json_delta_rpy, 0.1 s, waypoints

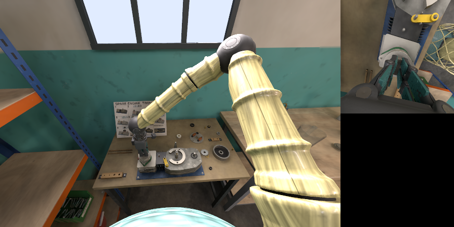R 551 123 958, 0 1 -100, -100 2 0, 12. Camera 136 -7 1575, 79 -6 -61, -7 -100 0

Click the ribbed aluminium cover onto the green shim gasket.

{"arm": {"position": {"x": 0.4, "y": 0.5, "z": -6.0}, "rotation": {"roll": 0.0, "pitch": 0.2, "yaw": 0.0}, "grip": 0.00}}
